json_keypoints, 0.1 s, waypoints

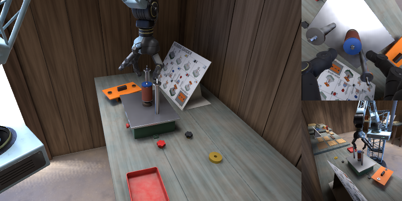R 700 -2 263, 0 0 -100, -21 98 0, 62, tips 0 -44 176, 30 125 157, 0 41 178, -30 125 157. Camera 56 -635 663, 62 59 -52, 68 -73 -1
{"arm": {"points": [700.4, -1.6, 382.8, 708.9, -41.9, 262.9, 691.8, 38.0, 262.7], "thumb": [0.0, -43.5, 175.9], "index": [30.3, 125.1, 156.5], "middle": [0.0, 41.5, 178.3], "ring": [-30.3, 124.5, 157.0]}}

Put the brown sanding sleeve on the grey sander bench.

{"arm": {"points": [700.5, 0.0, 359.8, 711.9, -39.8, 240.0, 689.5, 39.0, 239.7], "thumb": [0.0, -43.0, 176.0], "index": [30.3, 124.9, 156.9], "middle": [0.0, 40.8, 178.3], "ring": [-30.3, 124.6, 156.9]}}
